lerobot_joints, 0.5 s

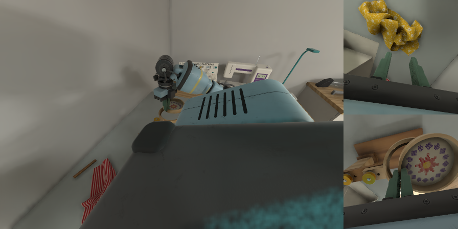R joints -6 70 48 121 -96 115 38, 299 -518 241, 0 0 -100, -36 -93 0, 4. L joints 137 59 -118 127 98 -78 -17, 391 267 217, 1 0 -100, 99 16 0, 38. Torso joints 453. Base. Head -70 40. Camera 114 -80 597, 26 -72 -65, -94 -34 0
{"right_j1.pos": -6.4, "right_j2.pos": 70.3, "right_j3.pos": 48.4, "right_j4.pos": 121.0, "right_j5.pos": -95.7, "right_j6.pos": 115.4, "right_j7.pos": 38.4, "right_grip.pos": 4, "left_j1.pos": 137.2, "left_j2.pos": 59.1, "left_j3.pos": -117.9, "left_j4.pos": 126.5, "left_j5.pos": 97.6, "left_j6.pos": -78.0, "left_j7.pos": -17.1, "left_grip.pos": 35, "t1.pos": 453.0, "forward.pos": 0.0, "left.pos": 0.0, "turn_left.pos": 0.0, "pan.pos": -70.4, "tilt.pos": 40.3}

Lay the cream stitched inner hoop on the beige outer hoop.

{"right_j1.pos": -13.8, "right_j2.pos": 73.1, "right_j3.pos": 49.9, "right_j4.pos": 125.5, "right_j5.pos": -92.9, "right_j6.pos": 108.6, "right_j7.pos": 44.7, "right_grip.pos": 0, "left_j1.pos": 136.8, "left_j2.pos": 58.9, "left_j3.pos": -118.1, "left_j4.pos": 126.5, "left_j5.pos": 97.4, "left_j6.pos": -77.7, "left_j7.pos": -17.1, "left_grip.pos": 35, "t1.pos": 454.4, "forward.pos": 0.0, "left.pos": -0.1, "turn_left.pos": 0.0, "pan.pos": -70.2, "tilt.pos": 40.3}
